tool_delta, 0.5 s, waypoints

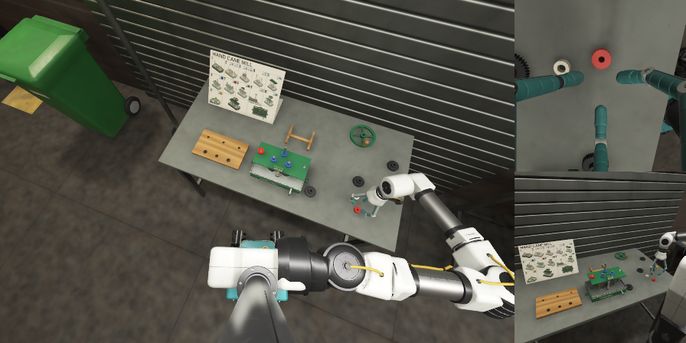R 480 1055 242, -1 100 0, -77 -1 -64, 43, tips 0 -28 199, 24 14 199, -24 15 199. Base. Camera 1150, -1 93 36, 100 1 0

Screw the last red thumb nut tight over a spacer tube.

R514492579501500490499t500500500i500499500m501500500 B500500500
